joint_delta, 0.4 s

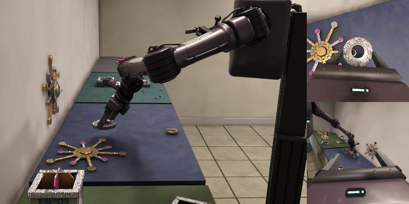R joints 79 128 -96 122 -2 73 -131, 330 -346 398, 40 91 -7, 85 -35 39, 110. L joints 64 38 -84 91 -50 -42 -58, 594 126 84, 54 -3 -84, -6 -100 0, 90. Torso joints 805. Base. Camera 36 1344 539, 28 -92 -27, -96 -29 3

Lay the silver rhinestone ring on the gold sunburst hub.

R500499500499500500500500 L490620508522536544469490 B500500500
